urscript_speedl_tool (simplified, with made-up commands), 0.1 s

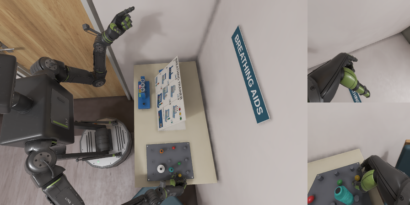R 124 1025 -73, 33 68 65, 89 -1 -45, 20, tips 15 22 124, 15 71 125, 7 43 74, -10 40 66, -21 39 60. L -134 495 573, 64 -57 -51, -46 25 -85, 72, tips 15 12 123, 15 -106 124, 6 -43 75, -10 -40 66, -21 -39 60. Base. Camera 1862, -3 93 36, 100 3 0

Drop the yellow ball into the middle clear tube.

right: speedl(in_tool([-0.035, -0.003, 0.037, 0.00, 0.00, 0.00]), a=5)
right: rq_move(212)
right: set_thumb([0.001, 0.050, 0.000])
right: set_index([0.011, -0.049, 0.000])
right: set_middle([0.000, 0.000, 0.000])
right: set_ring([0.000, 0.000, 0.000])
right: set_little([0.000, 0.000, 0.000])
left: speedl(in_tool([0.000, 0.000, 0.000, 0.00, 0.00, 0.00]), a=5)
left: rq_move(65)
left: set_thumb([0.000, 0.000, 0.000])
left: set_index([0.000, 0.000, 0.000])
left: set_middle([0.000, 0.000, 0.000])
left: set_ring([0.000, 0.000, 0.000])
left: set_little([0.000, 0.000, 0.000])
set_base([0.000, 0.000, 0.00])
